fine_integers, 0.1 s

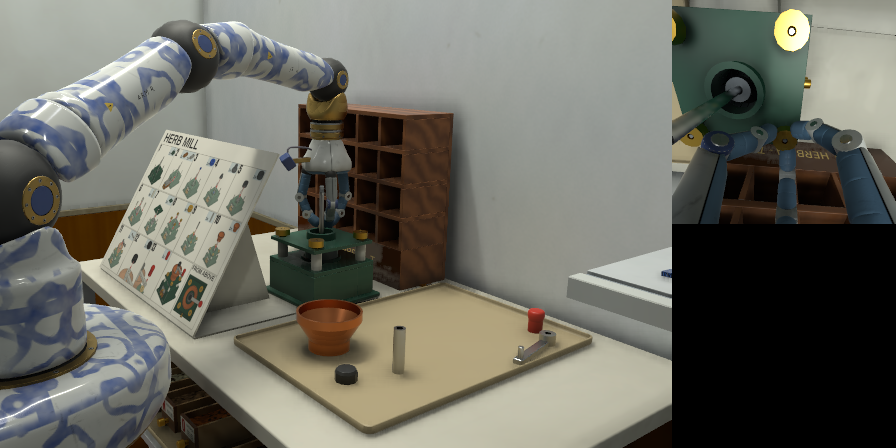R 634 255 940, 0 -1 -100, 40 91 -1, 19, tips 0 -17 146, 17 7 145, -13 12 146. Base. Camera -52 -717 1219, 57 79 -23, 81 -59 1
63444,25453,94015,6499,30722,-152,1892,0,-1663,14562,1685,660,14535,-1280,1214,14555,0,0,0

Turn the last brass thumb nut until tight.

63377,25507,94183,10167,29619,-42,410,0,316,13476,-1205,-22,12842,784,-895,12863,-1,16,2
